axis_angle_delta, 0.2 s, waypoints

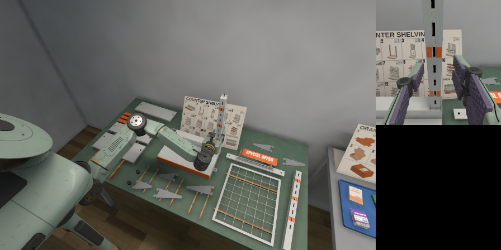R 775 -421 1018, 98 0 -21, 0 -100 0, 46. Base. Camera 60 -585 1796, 64 31 -70, 41 -91 -2

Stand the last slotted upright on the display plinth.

position: -0.1 -0.1 0.1; rotation: -0.08 0.29 -0.95 0.7
base: 0.0 -1.5 0.0
